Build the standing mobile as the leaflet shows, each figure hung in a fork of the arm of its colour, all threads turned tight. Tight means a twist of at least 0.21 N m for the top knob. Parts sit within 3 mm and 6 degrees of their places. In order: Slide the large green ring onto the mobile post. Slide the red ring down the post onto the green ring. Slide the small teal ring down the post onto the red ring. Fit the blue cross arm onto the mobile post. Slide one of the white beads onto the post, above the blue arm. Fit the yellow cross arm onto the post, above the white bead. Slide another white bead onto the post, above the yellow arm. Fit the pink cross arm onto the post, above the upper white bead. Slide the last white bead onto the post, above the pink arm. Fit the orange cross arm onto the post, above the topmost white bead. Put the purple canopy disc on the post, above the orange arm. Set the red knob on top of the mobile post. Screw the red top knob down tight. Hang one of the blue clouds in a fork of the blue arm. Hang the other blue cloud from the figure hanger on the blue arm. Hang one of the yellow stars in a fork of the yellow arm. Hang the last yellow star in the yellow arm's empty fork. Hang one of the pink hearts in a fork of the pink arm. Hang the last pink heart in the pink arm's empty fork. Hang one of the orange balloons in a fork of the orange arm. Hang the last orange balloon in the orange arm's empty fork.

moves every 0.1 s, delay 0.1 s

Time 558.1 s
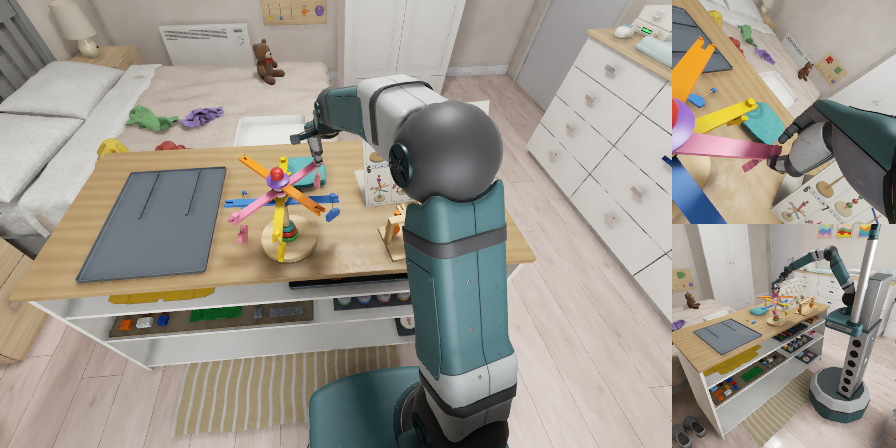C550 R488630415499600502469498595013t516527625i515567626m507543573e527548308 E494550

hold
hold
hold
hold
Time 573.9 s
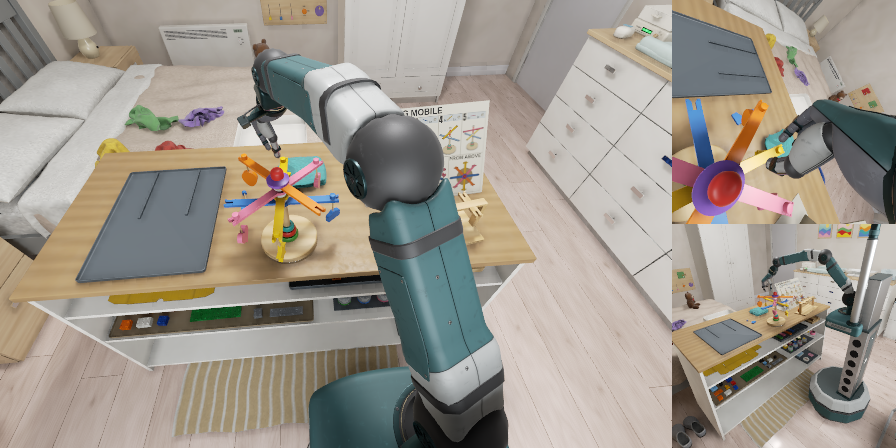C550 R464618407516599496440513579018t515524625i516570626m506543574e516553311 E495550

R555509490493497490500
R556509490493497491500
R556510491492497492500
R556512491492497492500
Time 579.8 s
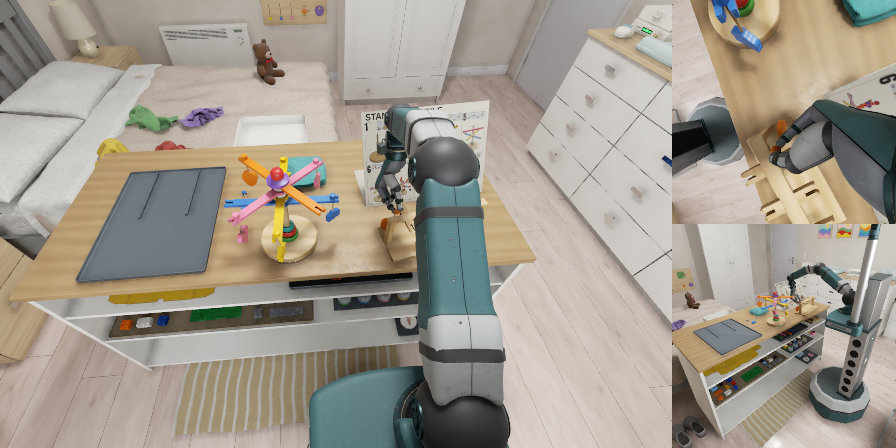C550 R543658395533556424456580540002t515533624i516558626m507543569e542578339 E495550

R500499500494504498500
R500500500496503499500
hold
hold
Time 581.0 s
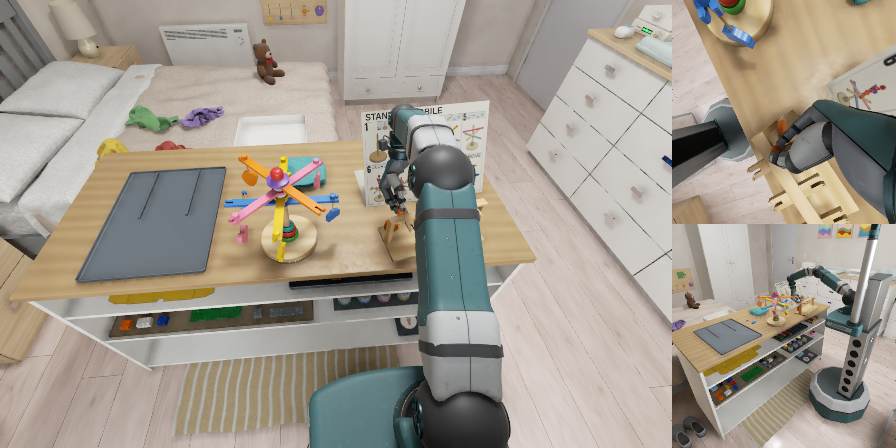C550 R545658394528549418461584537002t515533624i516558626m507543569e543583342 E495550

R500503500
R500502500
hold
hold
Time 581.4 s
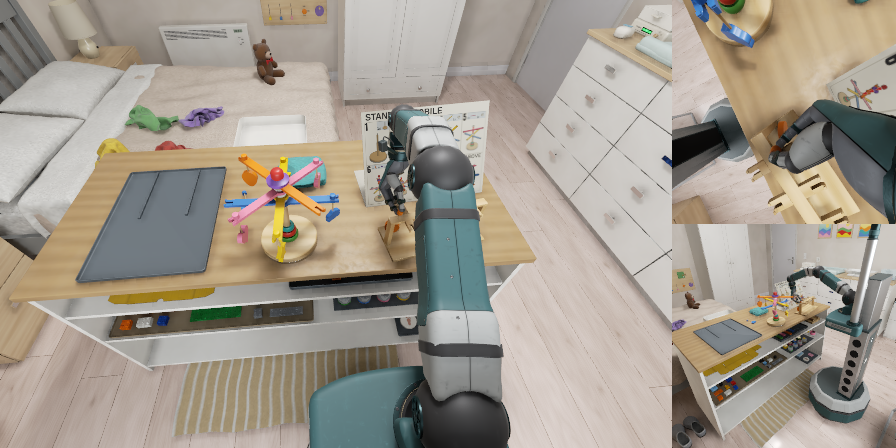C550 R545658394528549418461584537002t516533624i516558626m507543569e543584342 E495550

Rt500502500i500498500
Rt500501500i500501500
Rt500498500i500502500
Rt500496500i500504500
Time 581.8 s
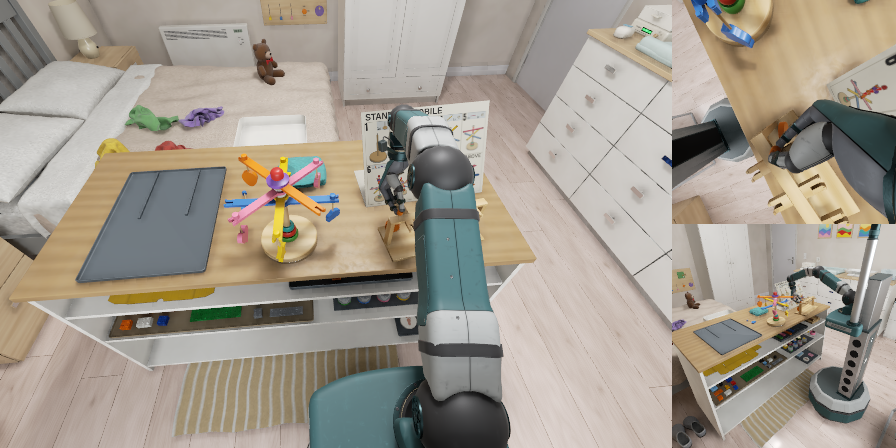C550 R545658394528549418461584537004t516532625i516558626m507543569e543584342 E495550

Rt500491500i499510500m500500501
Rm500500502
Rt499497500i499506500
Rm499500502
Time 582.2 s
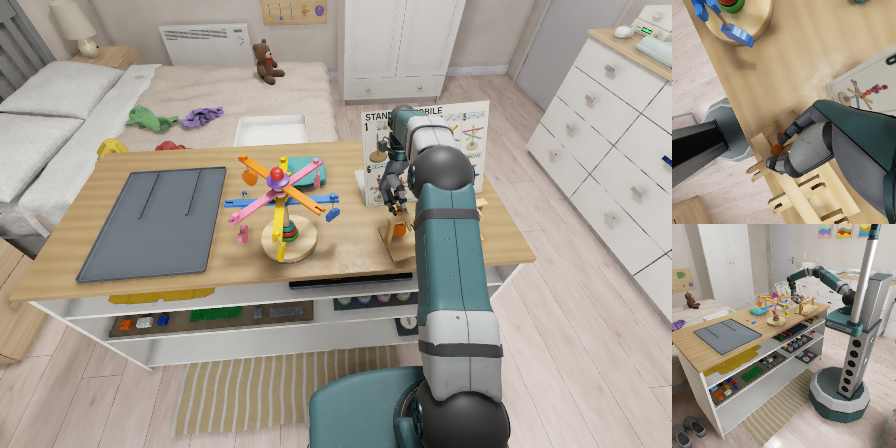C550 R545658394528549418461584537016t516524625i515567626m507543570e543584342 E494550

Rm499500502
Rm500500502
Rm500500502
Rm500500502
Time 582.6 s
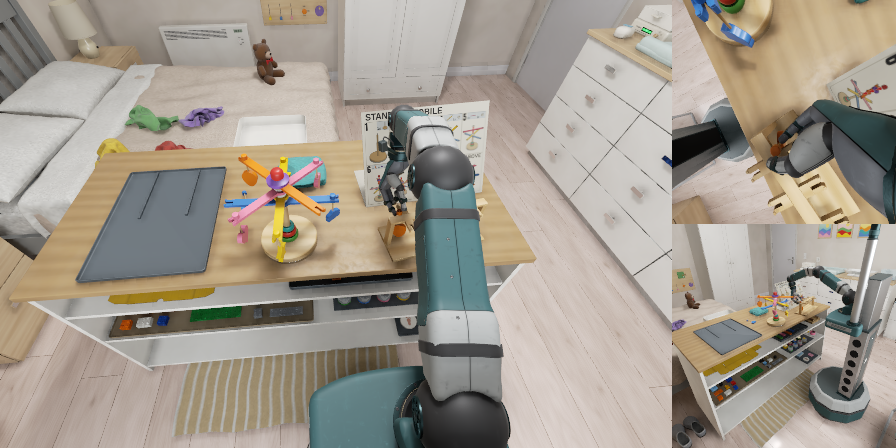C550 R545658394528549418461584537015t515525625i515568626m506543572e543584342 E495550

hold
hold
R497497501
R494493502502499500500
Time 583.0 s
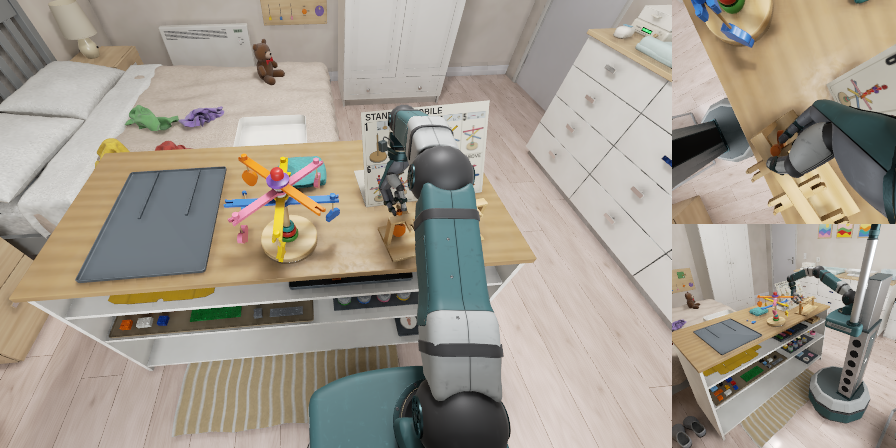C550 R545658394528549418461584537015t515525625i515568626m506543574e543584342 E495550

R495484502505500500500
R498477500507501499500
R501478499508502499500
R501485498508502499500
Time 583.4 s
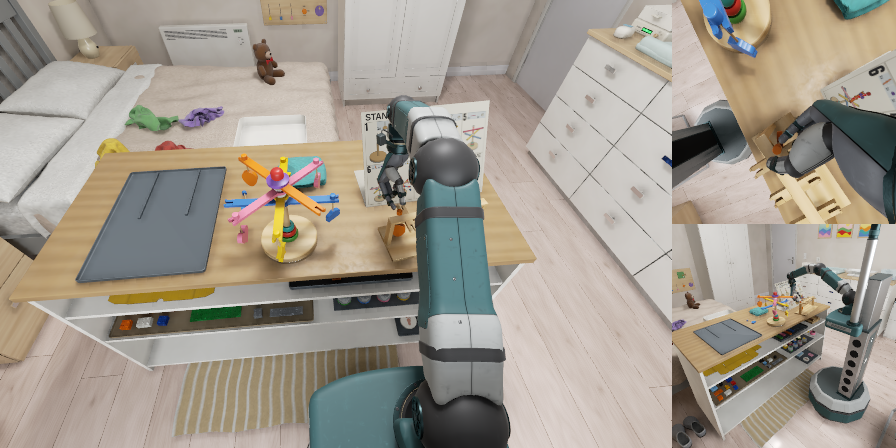C550 R544652394528555421462582543015t515525625i515568626m506543574e542578339 E495550

R502491498510504499500
R502495497513507498500
R503497496516509498500
R503497496517509498500
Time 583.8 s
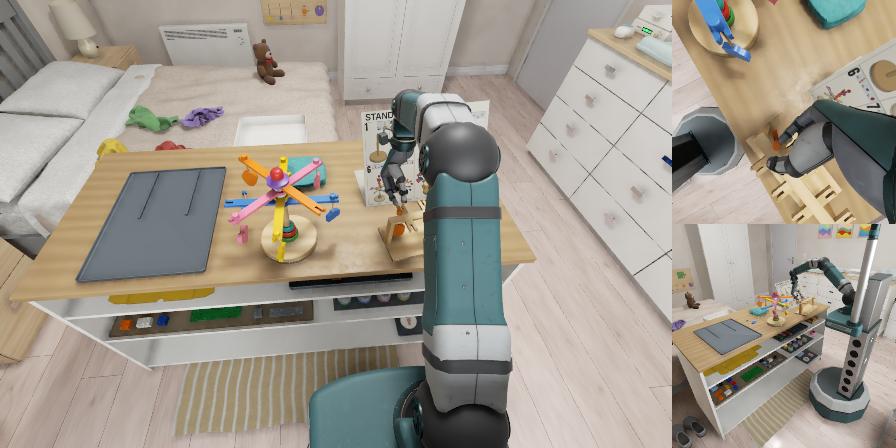C550 R544649394524566429467575558015t515525625i515568626m506543574e543568332 E494550

R503498496517509499500
R503499496517509499500
R503499495517510499500
R503499495517510500500
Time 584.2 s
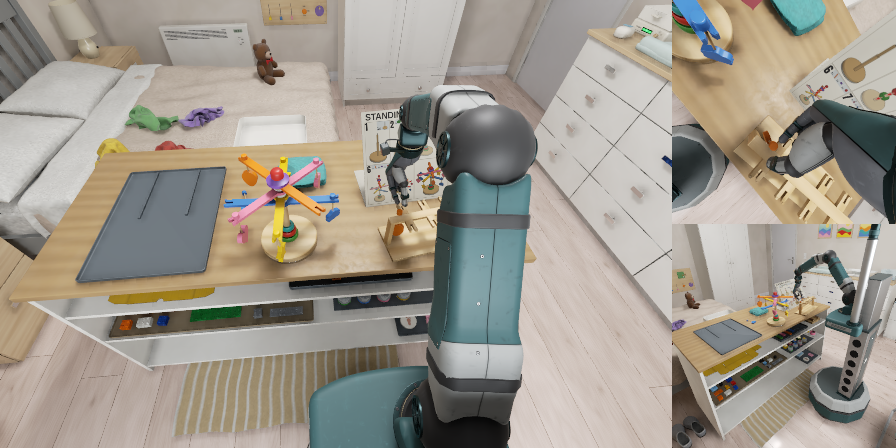C550 R545649393517581444477559578015t515525625i515568626m506543574e543555321 E494550

R503499495517509500500
R503499495517509501500
R503499495518509501500
R503500495518509502500
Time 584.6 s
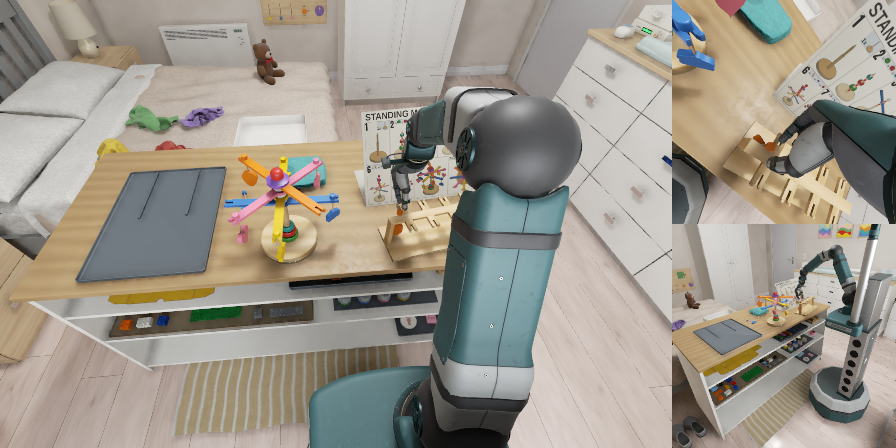C550 R546649391510592463489538592015t515525625i515568626m506543574e544547309 E495550

R503500495517509502500
R503500495517509503500
R503500495517508503500
R503500495516508503500
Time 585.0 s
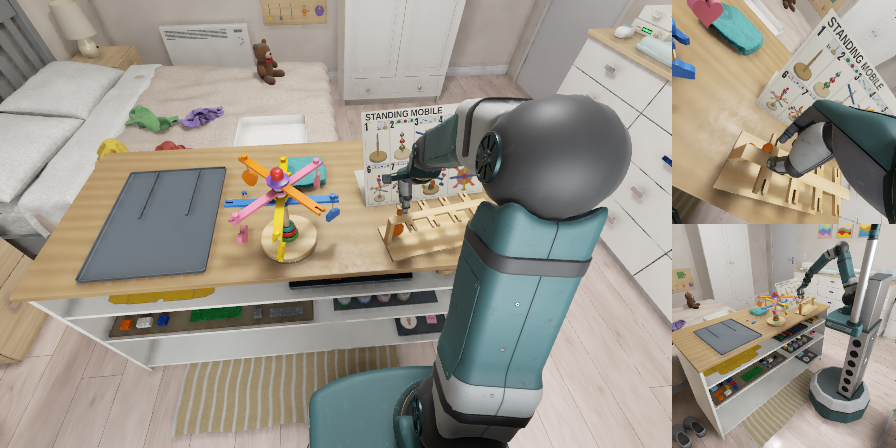C550 R547649390504599486500514599015t515525625i515568626m506543574e544542299 E494550

R502500496513506503500
R501501497509504502500
R501500499
hold
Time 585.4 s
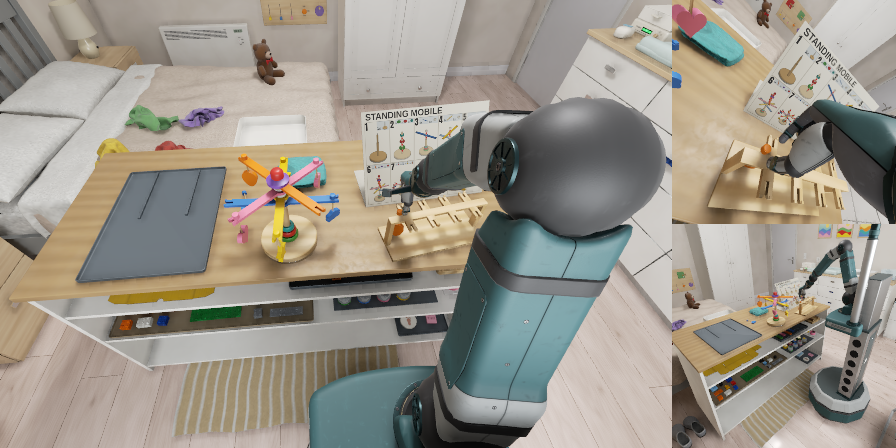C550 R547649389500600502508498600015t515525625i515568626m506543574e544539293 E494550

R501500500500500500500
hold
R500500500
hold
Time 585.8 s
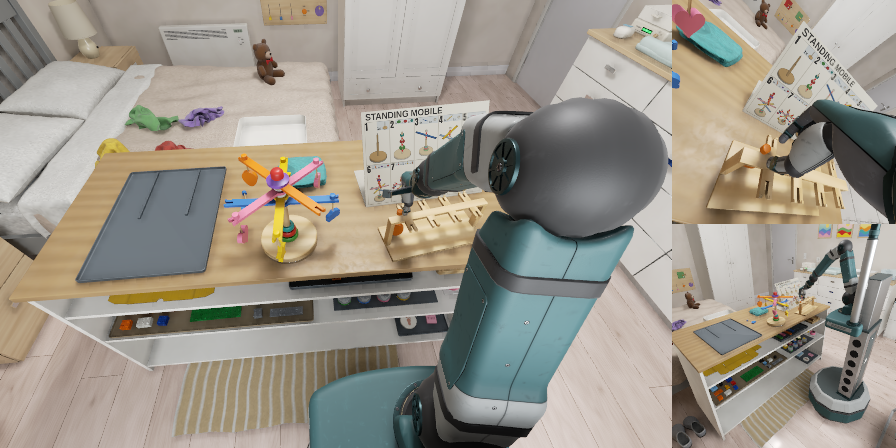C550 R548649389500600502508498600015t515525625i515568626m506543574e544539293 E495550

R499503502
R497510505500499500500
R495516507
R496518505500499500500
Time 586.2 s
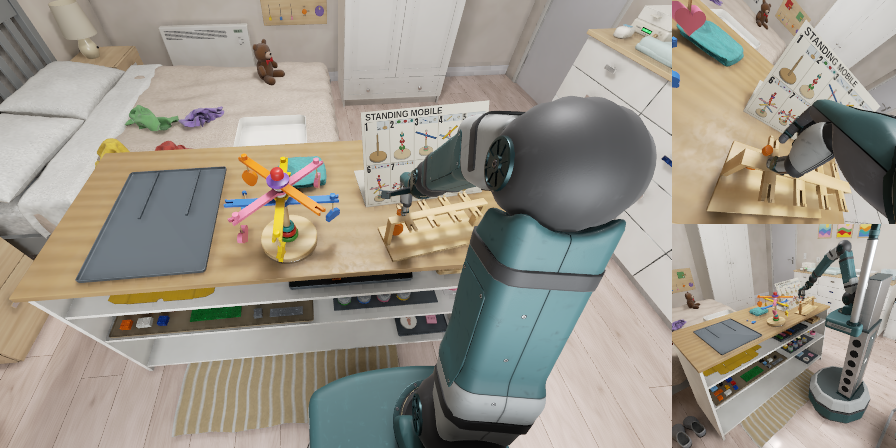C550 R547652391500600502507498600015t515525625i515568626m506543574e544540295 E494550

R498514502
R499507500
hold
hold
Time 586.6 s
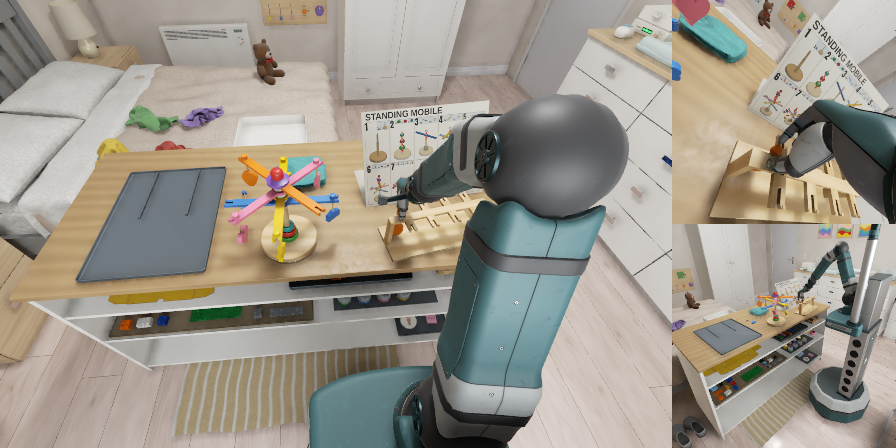C550 R546657392500600502507498600015t515525625i515568626m506543574e544542299 E494550

Rt500506500i500493500
hold
Rt500506500i501493500
Rt500506500i501492500
Rt500505500i501493500
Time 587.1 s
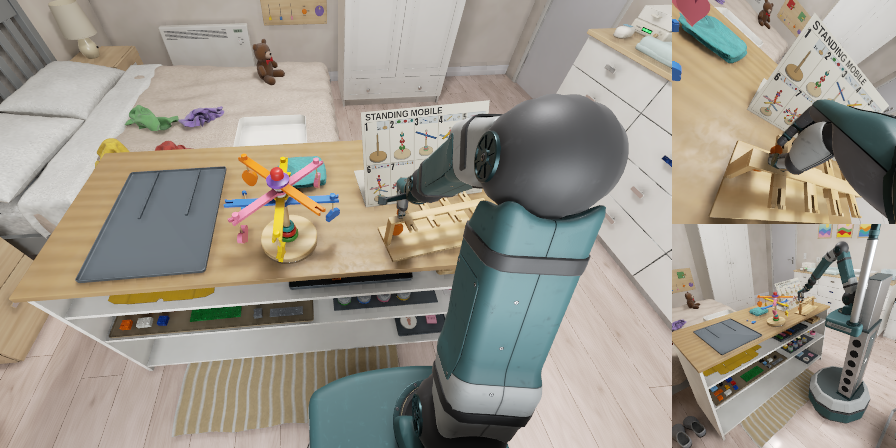C550 R546657392500600502507498600007t515531625i515562626m506543574e544542299 E494550

Rt500501499i500497499
Rt501505498i501494497m500500499
Rm500500497
Rt501507498i501494498
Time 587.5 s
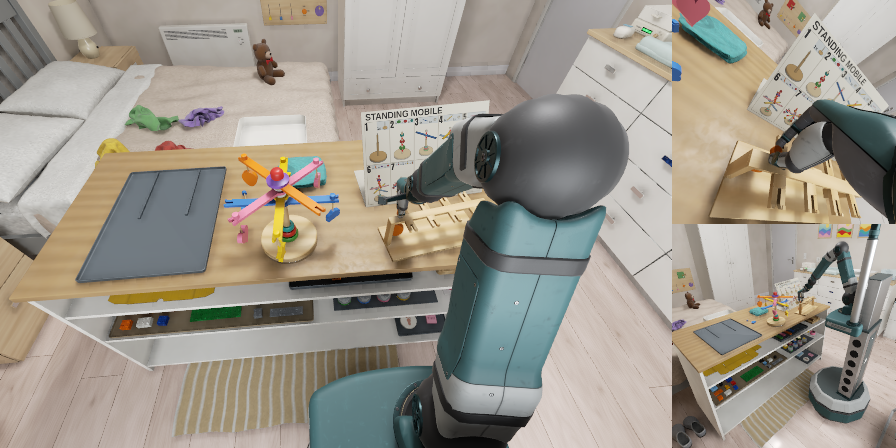C550 R546657392500600502507498600004t515532625i516559626m506543574e544542299 E495550

Rt500506499i501494499m500500497
hold
Rm500500497
hold
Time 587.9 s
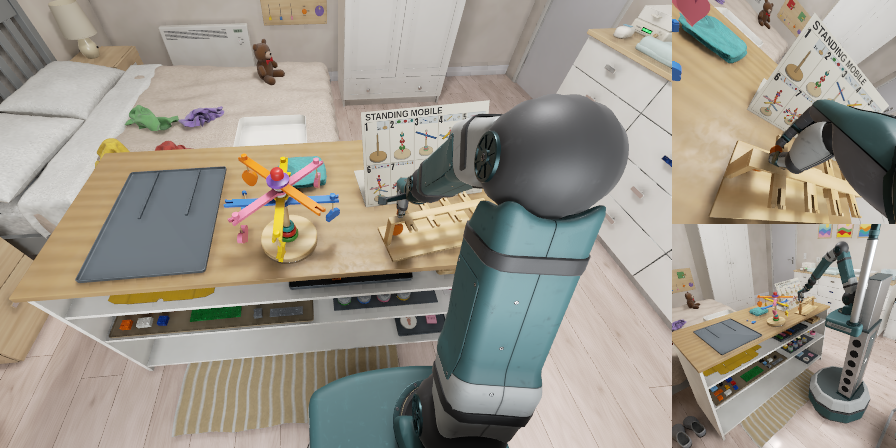C550 R546657391500600502507498600004t515532625i516558626m506543570e544542299 E495550

R500499500
R500497500
R500496500
R500496501
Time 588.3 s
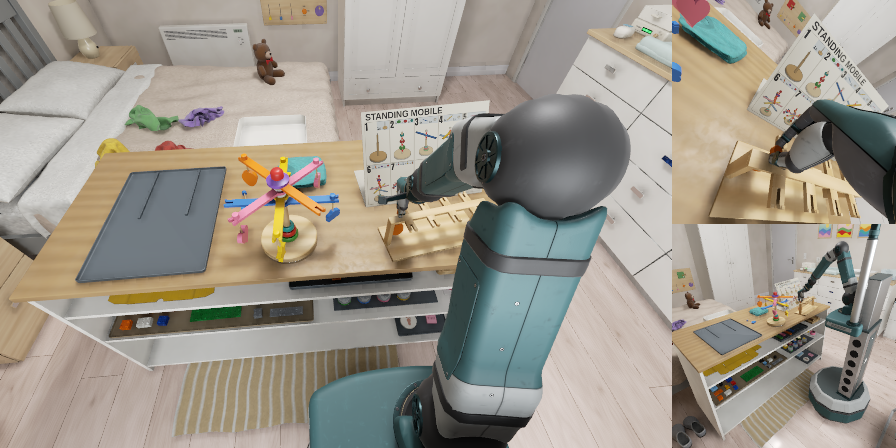C550 R546656391500600502507498600004t515532625i516558626m506543568e544542299 E494550

R498497503500499500500
R493499507500498500500
R489499511500497500500
R486498513500497500500
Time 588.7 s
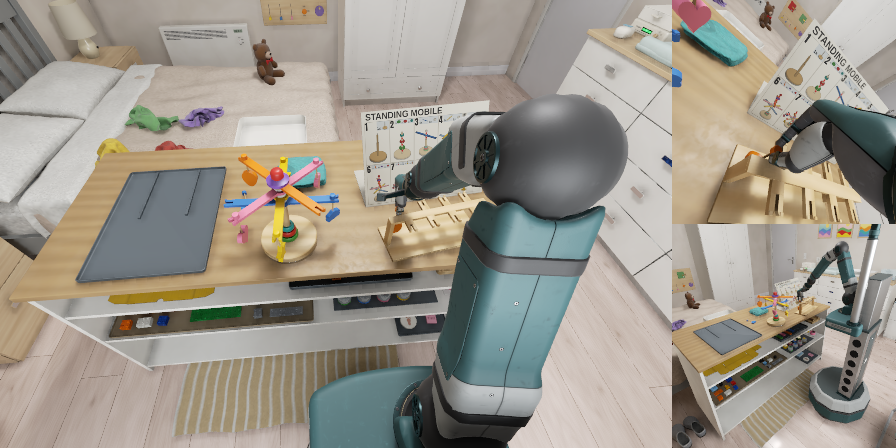C550 R544655393500600502505498600004t515532625i516558626m506543568e543542299 E494550

R484492515500497500500
R480484514500496500500
R476475509500495500500
R471469495501494500500
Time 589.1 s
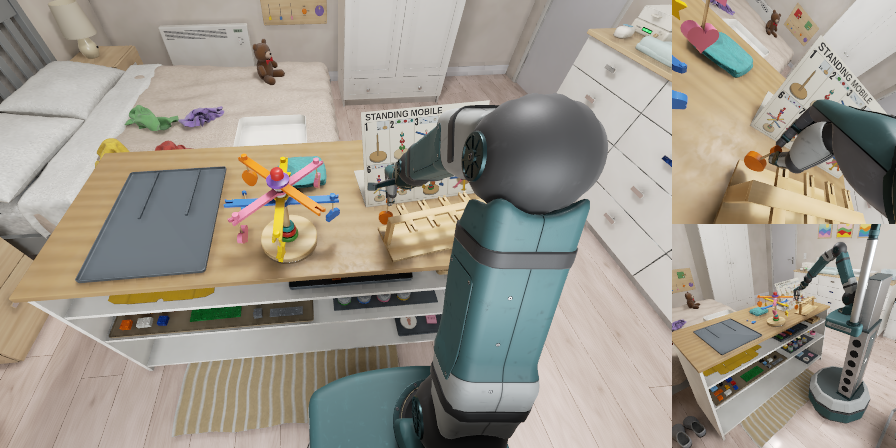C550 R537650399500600502499498600004t515532625i516558626m506543568e542543301 E495550

R468466481501493500500
R467467471500493500500
R468469466500493500500
R469472463499492500500
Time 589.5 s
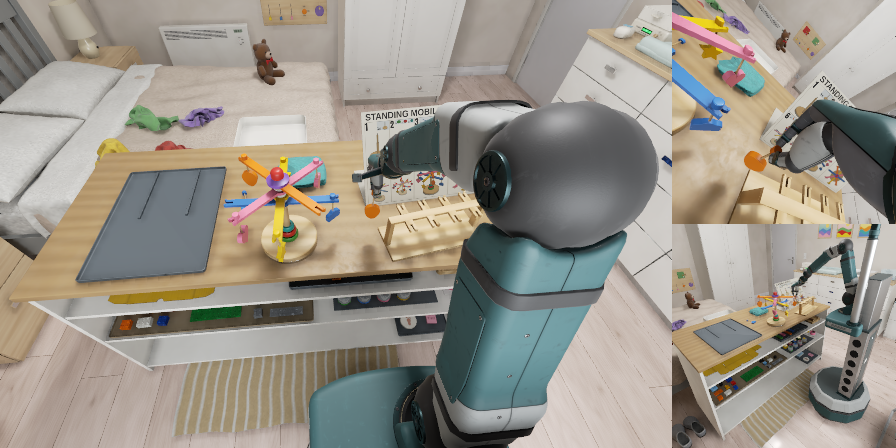C550 R525637391500600503490497599004t515532625i516558626m506543568e539538290 E495550

R469473461499492500500
R469474461499492501500
R469477462500491501500t502507498
R470482464500491500500
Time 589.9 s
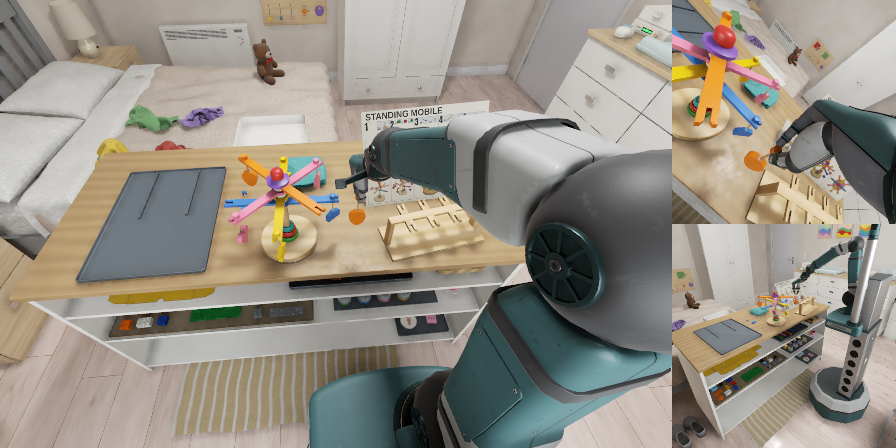C550 R513626376499600503479497598004t515532625i516558626m506543568e540535272 E495550

R472489473499491500500
R475497488499493500500
R480502499
R489503502499498501500
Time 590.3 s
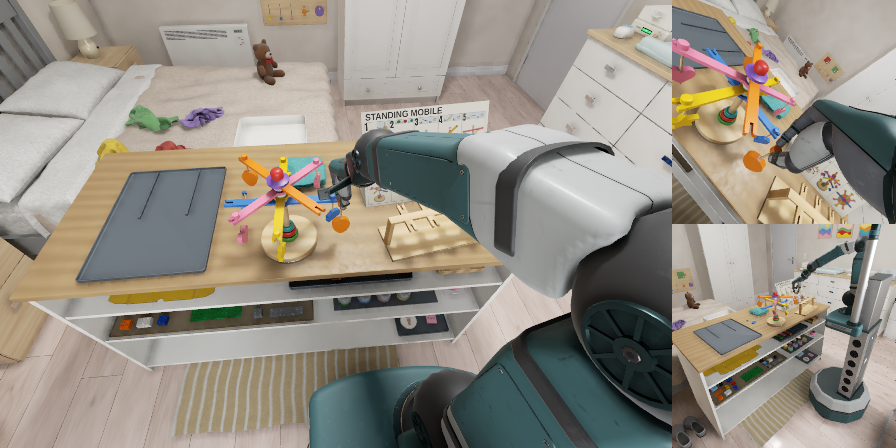C550 R503623368500600503468497595003t516533625i516558626m506543568e542534263 E494550

hold
hold
R499500500
hold
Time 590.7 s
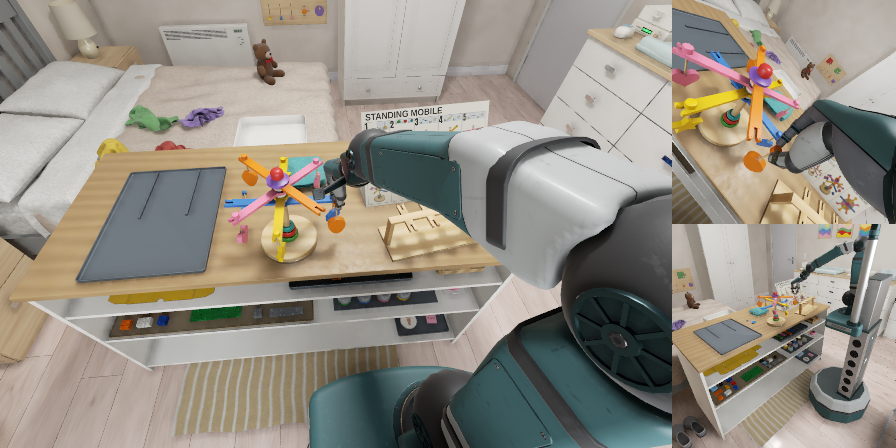C550 R502623368499600502467497594003t516533625i516558626m506543568e542534265 E494550

Rt500506498
R496500495500498500500
R490500488500496500500
R486499487500495500500
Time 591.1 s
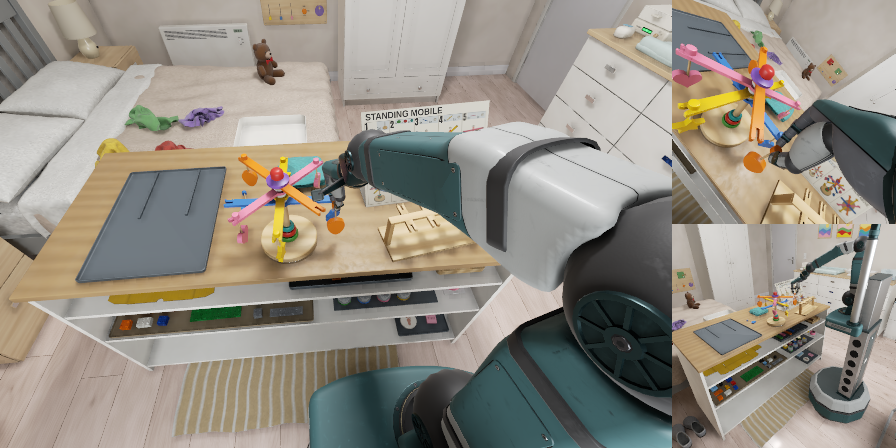C550 R500623366499600502466497594004t516532624i516558626m506543568e542534264 E494550

R484499491500496500500
R485500499500497500500
R488500504500498500500
R490500506500498500500
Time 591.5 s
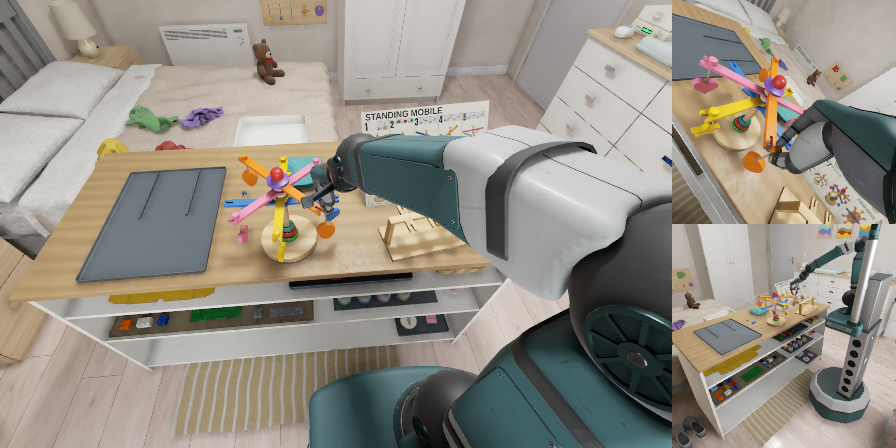C550 R495623364499600502460497592004t516532624i516558626m506543568e542534263 E494550

R491500507
R492501507
R493501506
R496502504500499500500
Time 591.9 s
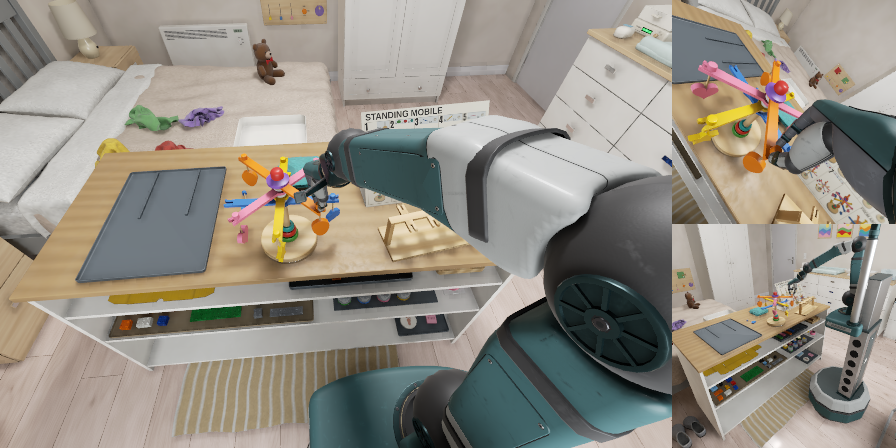C550 R491623367499600502459498591004t516532624i516558626m506543568e540534267 E495550

R498503502
R500503500
R500502499
hold
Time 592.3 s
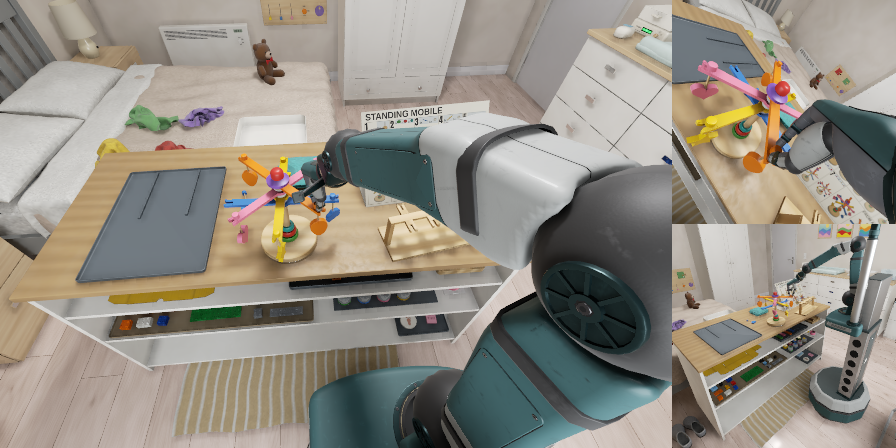C550 R491624368499600502458498591004t516532624i516558626m506543568e540535269 E495550

hold
Rt500505499i501495498
Rt500502500i500498500
Rt500499500i500501500
Rt500497500i499503500
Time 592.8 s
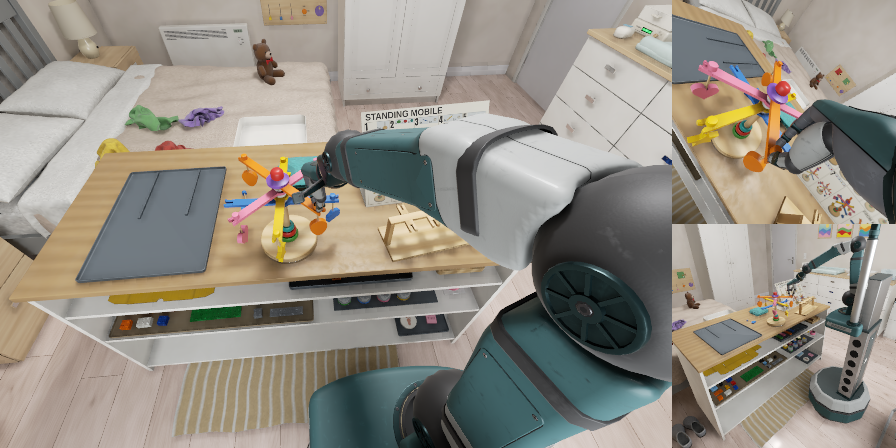C550 R490624367499600502458498591004t515532625i516559626m506543568e540535269 E494550

Rt500495500i499504500
Rt500492500i499510499m500500502
Rt500494500i500507499m500499503
Rt500499500i500504499m500500505
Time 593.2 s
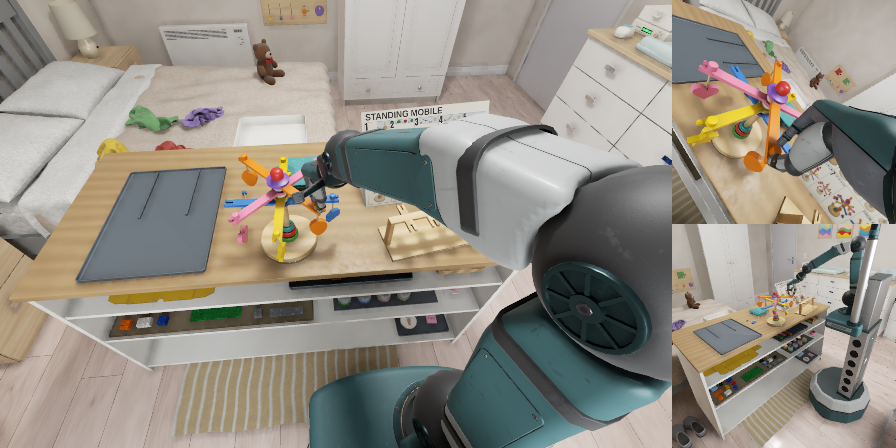C550 R490624367499600502458498591011t515527625i515563626m506543569e540535269 E494550

Rt500502500m500500502
Rm500500502
Ri500499500m500501502
hold
hold
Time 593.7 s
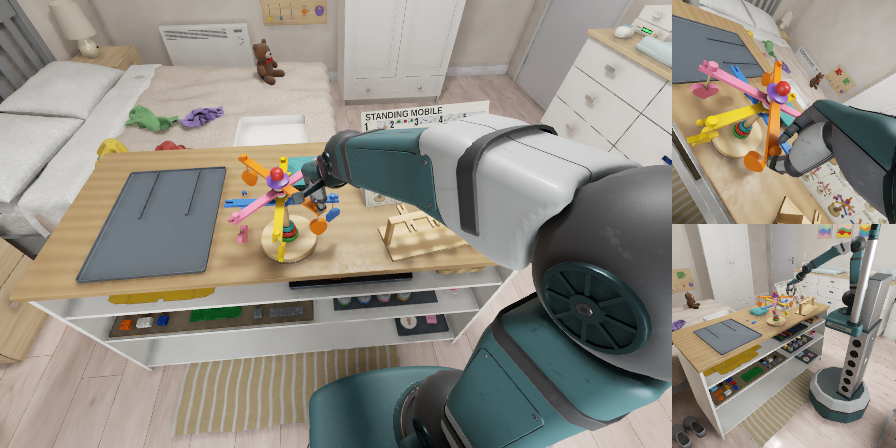C550 R490624367499600502458498591014t515527625i515567625m507543573e540535269 E494550

R501490500
R501479500
R502476500500501500500
R504480501
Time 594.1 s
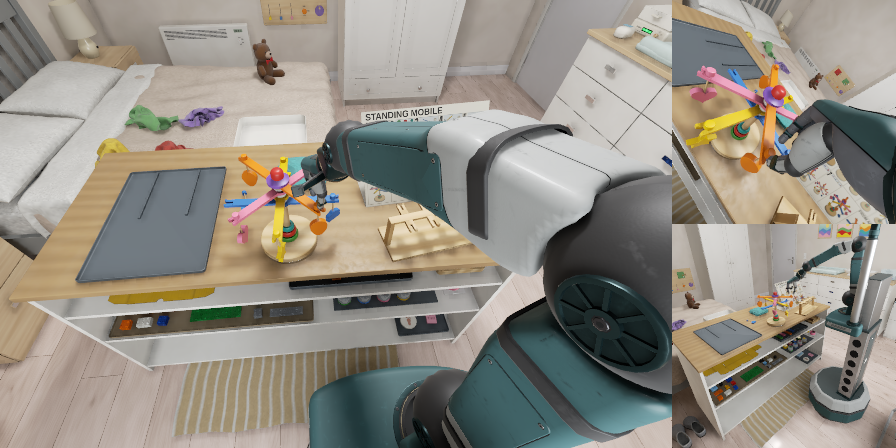C550 R491619367499600502458497591014t515527625i515567625m507544574e540534267 E495550

R515487504500504500500
R527492507500507500500
R541494510500511500500
R550493513500513500500
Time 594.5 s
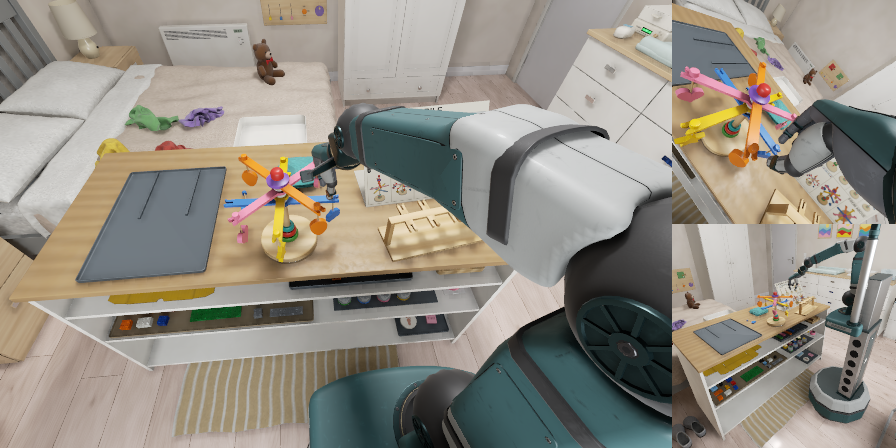C550 R498614369499600502465498594014t515527625i515567625m507544574e542534264 E494550

R555492514500514500500
R558492514500514499500
R558493514500514499500
R558493514500514499500
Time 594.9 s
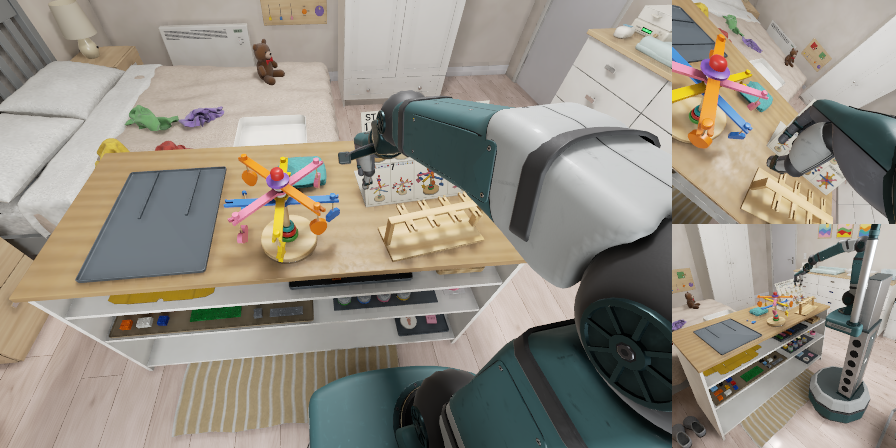C550 R519611375499600502484498599014t515527625i515567625m507544574e542534262 E494550

R558493514500514500500
R559493514500514500500
R560494514500514499500
R560493514500513499500
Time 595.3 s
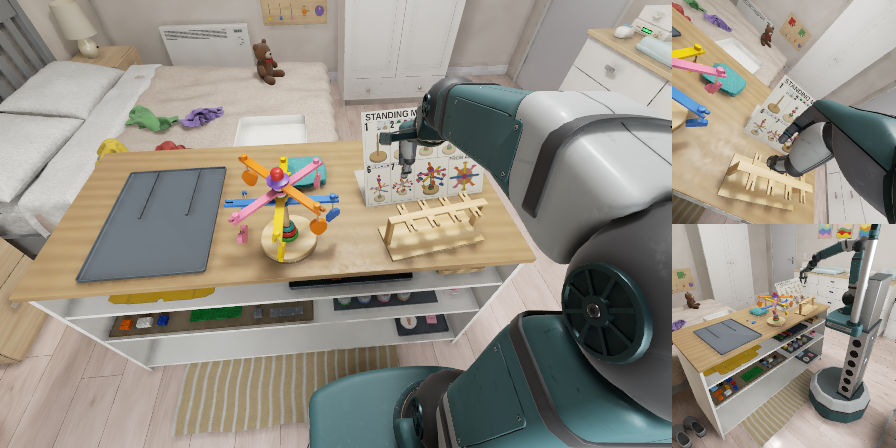C550 R541608380499600502504498600014t515527625i515567625m507544574e542534264 E495550

R560494513500513499500
R559494513500513500500
R558494513500512500500
R559494513500511499500
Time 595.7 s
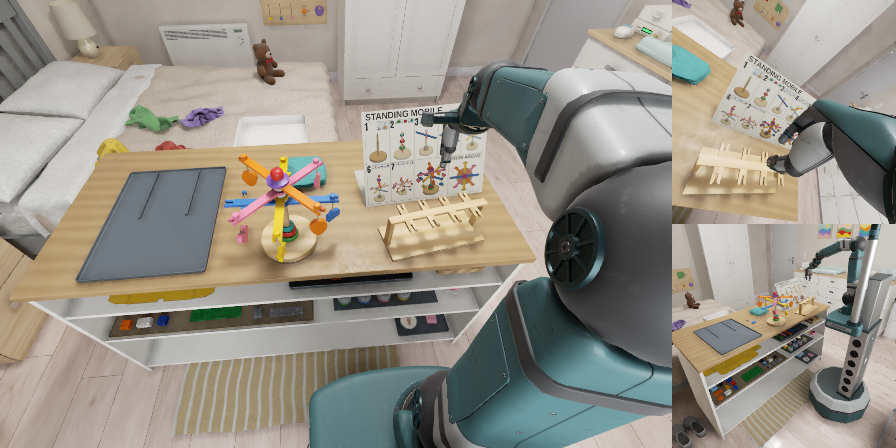C550 R564605386500600502522498598014t515527625i515567625m507544574e543535270 E495550

R557495513500510499500
R554496512500510499500
R543496510500508500500
R531498506500505499500
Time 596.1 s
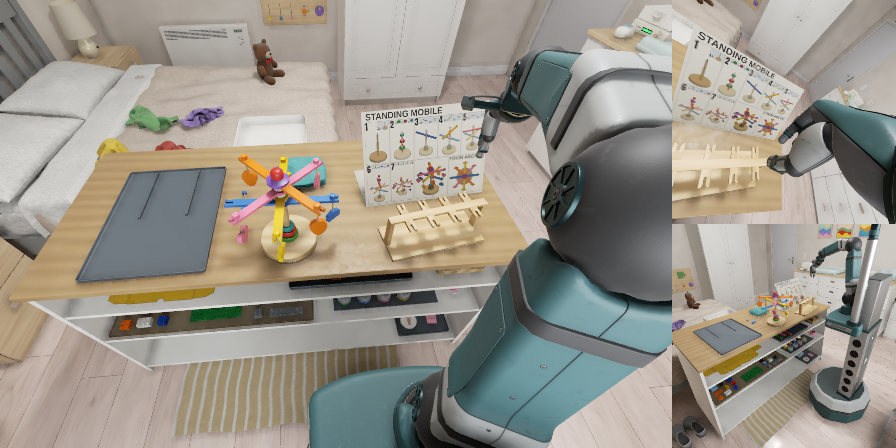C550 R585603391500600501536499593014t515527625i515567625m507544574e547536279 E495550

R516499502501502499500
R507500500
hold
hold
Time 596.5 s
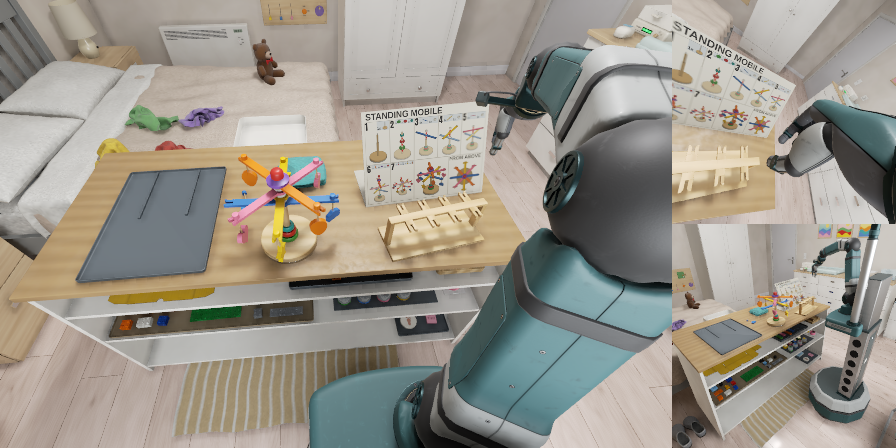C550 R591603392501600502538498592014t515527625i515567625m507544574e549537282 E495550

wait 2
B500500502
B500500506
B500500513
B500500521
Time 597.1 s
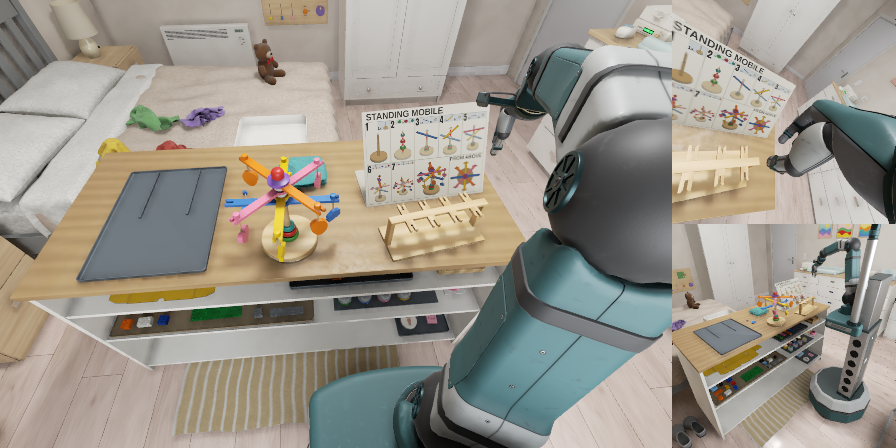C550 R591603392501600502538498592014t515527625i515567625m507544574e549537282 E494550

R499500500 B500500529
B500500536
B500500542
B500500549
